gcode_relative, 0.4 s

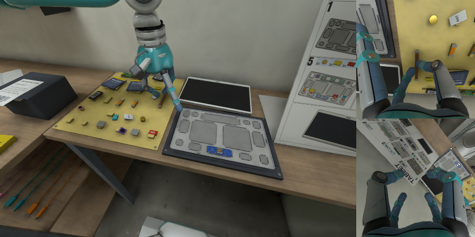R 442 -182 382, 10 -26 -96, 1 97 -26, 60, tips 0 -37 123, 36 0 123, 0 36 123, -36 0 123. L 450 135 42, 4 -4 -100, -71 70 -6, 6, tips 0 10 122, 95 0 110, 0 -9 122, -95 0 110. Base. Head 13 46. Camera 156 18 258, 68 16 -72, 22 -97 0

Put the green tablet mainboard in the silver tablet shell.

T1 G91 G1 X0.0 Y0.0 Z0.0 A0.0 B0.0 C0.0 S59.7
T2 G91 G1 X42.8 Y56.0 Z0.2 A-1.2 B0.2 C15.1 S8.2
T2 M100 (thumb) 0.0 0.3 0.7
T2 M100 (middle) 0.0 -1.5 0.9
